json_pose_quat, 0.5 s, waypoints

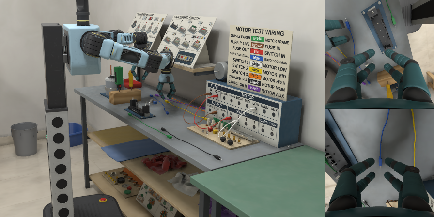R 500 15 899, 0 0 -100, 100 -9 0, 20, tips 18 -18 131, 19 18 131, -19 18 131, -19 -18 131. L 372 93 1000, 0 0 -100, -97 23 0, 20, tips 19 18 131, 19 -18 131, -19 -18 131, -19 18 131. Base. Camera -207 -2014 1437, 31 91 -27, 95 -32 1
{"right": {"position": [0.500, 0.015, 0.899], "rotation": [0.001, -0.737, -0.676, -0.001], "gripper": 0.020, "thumb": [0.018, -0.018, 0.131], "index": [0.019, 0.018, 0.131], "middle": [-0.019, 0.018, 0.131], "ring": [-0.019, -0.018, 0.131]}, "left": {"position": [0.372, 0.093, 1.000], "rotation": [0.001, 0.619, -0.785, 0.000], "gripper": 0.020, "thumb": [0.019, 0.018, 0.131], "index": [0.019, -0.018, 0.131], "middle": [-0.019, -0.018, 0.131], "ring": [-0.019, 0.018, 0.131]}, "base": [0.000, 0.000, 0.000]}

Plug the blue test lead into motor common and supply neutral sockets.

{"right": {"position": [0.502, 0.012, 0.814], "rotation": [-0.003, -0.739, -0.674, -0.001]}, "left": {"gripper": 0.021, "middle": [-0.019, -0.019, 0.132]}}
